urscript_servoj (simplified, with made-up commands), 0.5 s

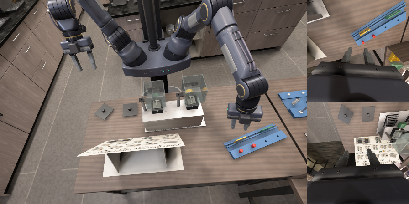R joints -27 -13 -20 107 -28 69 10, 377 -297 402, 34 0 -94, 0 100 0, 56. L joints -6 50 -27 62 -2 55 -30, 643 328 195, 19 8 -98, 33 93 14, 36. Torso joints 572. Base. Camera 896 22 832, -56 -7 -83, 6 99 -13
right: servoj([-0.4779, -0.2337, -0.3470, 1.8680, -0.4842, 1.1997, 0.1736])
right: rq_move(125)
left: servoj([-0.1039, 0.8733, -0.4752, 1.0832, -0.0301, 0.9641, -0.5313])
left: rq_move(172)
set_torso([0.572])
set_base([0.000, 0.000, 0.0000])

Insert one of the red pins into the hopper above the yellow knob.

left: servoj([0.2042, 1.0518, -0.3818, 0.8310, 0.1282, 0.9279, -0.5481])
